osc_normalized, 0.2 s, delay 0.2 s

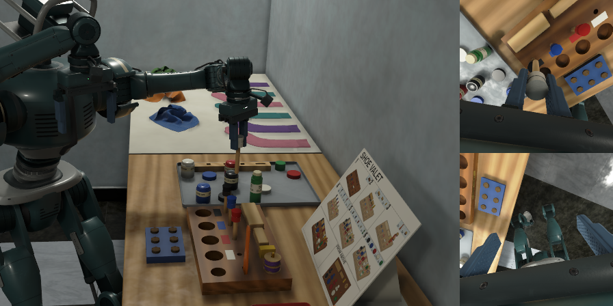R 396 -117 399, 0 0 -100, -10 -100 0, 110. L 478 310 263, 8 1 -100, 3 -100 0, 25. Base. Camera 1449 -822 859, -61 69 -39, 73 68 5

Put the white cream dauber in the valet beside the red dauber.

[0.000, 0.000, 0.000, 0.000, 0.000, 0.000, -1.00, 0.209, -0.200, -0.040, 0.003, 0.002, -0.060, 0.99, 0.000, 0.000, 0.000]
